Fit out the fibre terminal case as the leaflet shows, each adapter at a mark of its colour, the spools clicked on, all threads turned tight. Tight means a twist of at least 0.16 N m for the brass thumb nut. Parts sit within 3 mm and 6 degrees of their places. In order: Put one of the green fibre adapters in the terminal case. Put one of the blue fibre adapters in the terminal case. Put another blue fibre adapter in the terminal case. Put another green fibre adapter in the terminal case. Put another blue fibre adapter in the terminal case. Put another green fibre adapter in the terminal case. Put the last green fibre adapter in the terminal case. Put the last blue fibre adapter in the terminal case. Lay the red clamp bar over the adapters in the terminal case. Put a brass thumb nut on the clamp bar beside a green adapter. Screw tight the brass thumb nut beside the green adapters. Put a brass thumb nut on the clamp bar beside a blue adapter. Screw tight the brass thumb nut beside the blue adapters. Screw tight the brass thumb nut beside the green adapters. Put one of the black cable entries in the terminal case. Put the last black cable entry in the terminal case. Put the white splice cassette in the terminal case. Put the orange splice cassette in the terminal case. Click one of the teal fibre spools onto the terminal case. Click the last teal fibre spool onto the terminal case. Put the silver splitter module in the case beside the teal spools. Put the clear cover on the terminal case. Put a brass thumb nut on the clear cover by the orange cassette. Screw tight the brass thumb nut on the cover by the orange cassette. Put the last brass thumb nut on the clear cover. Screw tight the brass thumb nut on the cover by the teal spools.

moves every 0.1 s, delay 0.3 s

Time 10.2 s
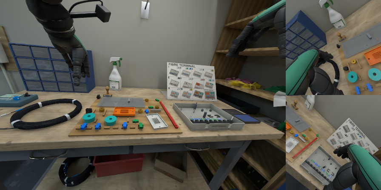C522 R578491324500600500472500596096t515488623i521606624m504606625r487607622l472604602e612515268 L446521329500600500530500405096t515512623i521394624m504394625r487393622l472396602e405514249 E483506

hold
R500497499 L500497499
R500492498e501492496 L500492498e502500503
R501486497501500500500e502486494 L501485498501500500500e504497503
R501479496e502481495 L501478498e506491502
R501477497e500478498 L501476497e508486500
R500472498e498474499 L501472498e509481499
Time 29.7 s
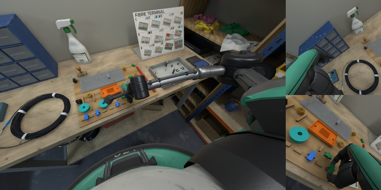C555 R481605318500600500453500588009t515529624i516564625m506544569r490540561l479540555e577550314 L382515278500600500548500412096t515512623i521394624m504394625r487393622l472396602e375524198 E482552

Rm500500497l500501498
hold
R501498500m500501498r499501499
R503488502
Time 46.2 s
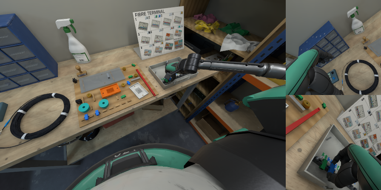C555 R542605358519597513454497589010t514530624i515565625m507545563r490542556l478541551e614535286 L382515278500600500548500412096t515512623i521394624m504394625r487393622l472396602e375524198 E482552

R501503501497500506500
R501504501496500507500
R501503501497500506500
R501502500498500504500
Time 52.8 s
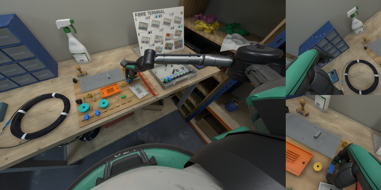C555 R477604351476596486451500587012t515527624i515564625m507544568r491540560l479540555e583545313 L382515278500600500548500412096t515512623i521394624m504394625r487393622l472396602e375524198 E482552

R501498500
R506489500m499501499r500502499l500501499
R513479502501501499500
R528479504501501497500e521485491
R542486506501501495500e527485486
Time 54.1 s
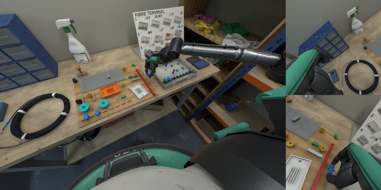C555 R507596356486599490454502589012t515527624i515564625m506545563r490543556l478542551e603536300 L382515278500600500548500412096t515512623i521394624m504394625r487393622l472396602e375524198 E482552

R550503507501501494500i501493498
R547507507501501495500
R534514505500501496500
R521518503500501497500
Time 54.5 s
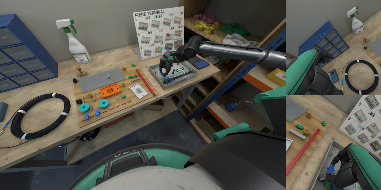C555 R532596360495600493456505590012t516527624i515564626m506545563r490543556l478542551e612534289 L382515278500600500548500412096t515512623i521394624m504394625r487393622l472396602e375524198 E482552

R509513501t500508498
Rt500507498
hold
hold
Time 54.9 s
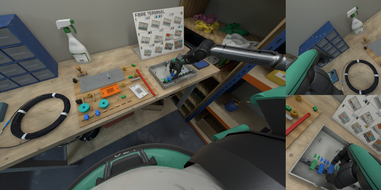C555 R547601362501600493458507591012t516527624i516564625m506545563r490543556l478542551e615533284 L382515278500600500548500412096t515512623i521394624m504394625r487393622l472396602e375524198 E482552

R500503500
R500506500500499500500
R500506499
R500503500
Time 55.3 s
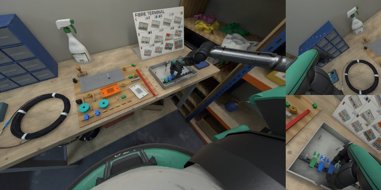C555 R548602362502600493458507591012t515527624i516564625m506545563r490543556l478542551e616533284 L382515278500600500548500412096t515512623i521394624m504394625r487393622l472396602e375524198 E482552

hold
R499501501
R499501501
hold
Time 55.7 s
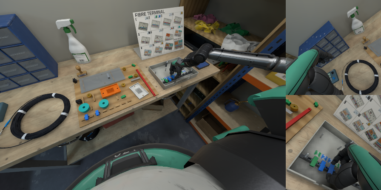C555 R548604362502600493457507590012t515527624i516564625m506545563r490543556l478542551e615534284 L382515278500600500548500412096t515512623i521394624m504394625r487393622l472396602e375524198 E482552

R501500500
R501500499499500502500
R501501499498500503500
R501501500498500504500
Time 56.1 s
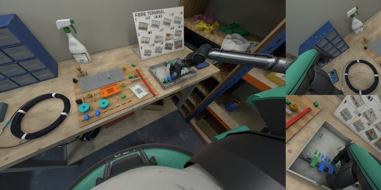C555 R548605362502600493457507590012t515527624i516564625m506545563r490543556l478542551e615534284 L382515278500600500548500412096t515512623i521394624m504394625r487393622l472396602e375524198 E482552

R501501501497500507500
R502501502496500509500
R502501502496500508500
R502501501497501506500
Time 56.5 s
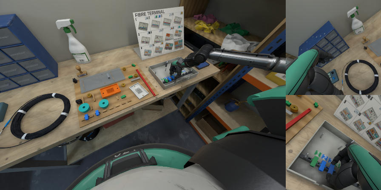C555 R548605362498600491457507590012t515527624i516564625m506545563r490543556l478542551e615534284 L382515278500600500548500412096t515512623i521394624m504394625r487393622l472396602e375524198 E482552

R502502501497501506500
R502503501497500506500
R502504501497500506500
R502504501497500506500
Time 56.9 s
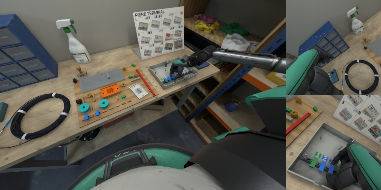C555 R548606362487598486456508590012t515527624i516564625m506545563r490543556l478542551e616534283 L382515278500600500548500412096t515512623i521394624m504394625r487393622l472396602e375524198 E482552

R501503501
hold
hold
Rt501506499i500496499
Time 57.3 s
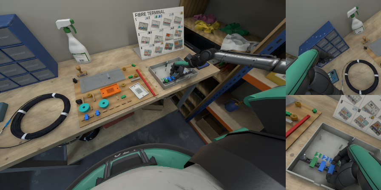C555 R549607362479596481456508589012t515527624i516564625m506545563r490543556l478542551e616534283 L382515278500600500548500412096t515512623i521394624m504394625r487393622l472396602e375524198 E482552

Rt500502500i500499500
Rt500499500i500501500
Rt500499500i500501500
Rt500498500i500502500
Rt500498500i500503500
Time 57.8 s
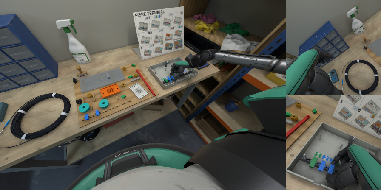C555 R549608362478596481456508589013t515526624i515564625m506545563r490543556l478542551e616534283 L382515278500600500548500412096t515512623i521394624m504394625r487393622l472396602e375524198 E482552

Rt500498500
Ri500503500m500500502r500499501l500499501
Ri500503500m500499505r500498504l500500503
Rm500500506r500499504l501498505
Rm500500506r500497504l500499503
